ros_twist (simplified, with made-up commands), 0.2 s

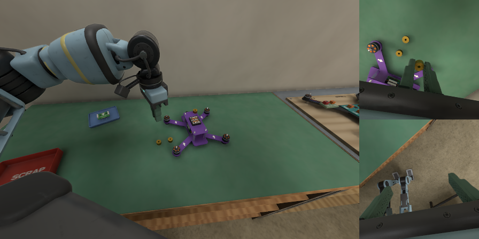R 365 -339 206, 0 0 -100, 0 -100 0, 110. L 491 207 100, 0 0 -100, 64 77 0, 17. Base. Head 19 44. Camera 217 27 384, 68 24 -69, 33 -95 0

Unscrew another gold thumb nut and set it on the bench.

right_twist: {linear: {x: 0.000, y: 0.000, z: 0.000}, angular: {x: 0.00, y: 0.00, z: 0.00}}
right_gripper: {position: 0.110}
left_twist: {linear: {x: -0.032, y: 0.028, z: -0.097}, angular: {x: 0.00, y: -0.02, z: -1.04}}
left_gripper: {position: 0.012}
cmd_vel: {linear: {x: 0.000, y: 0.000}, angular: {z: 0.00}}
head: {pan: 0.00, tilt: 0.00}
